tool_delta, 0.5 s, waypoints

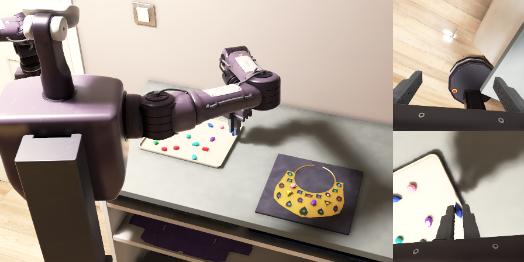R 86 1264 1570, 0 100 0, 75 0 -66, 11. L -543 1120 1567, 0 100 0, 100 0 0, 110. Base. Camera 1320, -2 63 78, 100 3 0

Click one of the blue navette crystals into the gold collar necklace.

R417684498500499491489 L500500500500500500500 B500500500
